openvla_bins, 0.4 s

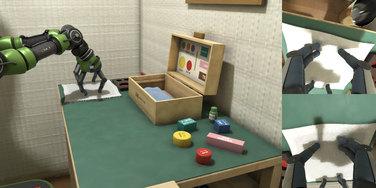R -211 -15 1126, 0 94 34, -94 12 -31, 45, tips 0 -32 146, 12 30 147, -12 30 147. L -264 -69 1275, 0 94 34, 90 -15 41, 45, tips 0 32 146, 12 -30 147, -12 -30 147. Base. Camera 397, 0 -94 -34

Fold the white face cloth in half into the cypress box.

128 133 129 128 128 128 91 128 128 128 128 128 128 128 128 128 128 133 130 128 128 128 90 128 128 128 128 128 128 128 128 128 128 128 128
